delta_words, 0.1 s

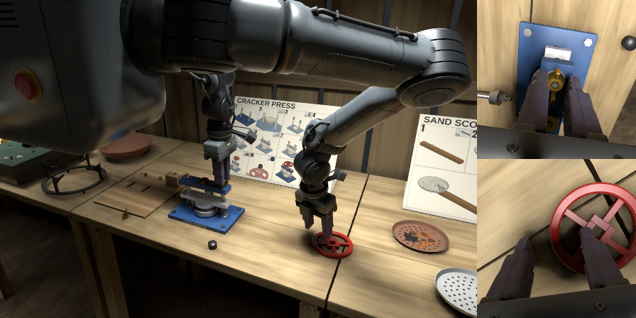R 204 557 758, 19 97 16, 66 0 -75, 50. L -56 452 855, 1 100 0, -47 0 -88, 20. Base. Camera 595, -1 42 91, 100 2 0

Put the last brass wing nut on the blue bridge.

L up 8 away 1 open 40 B500500500
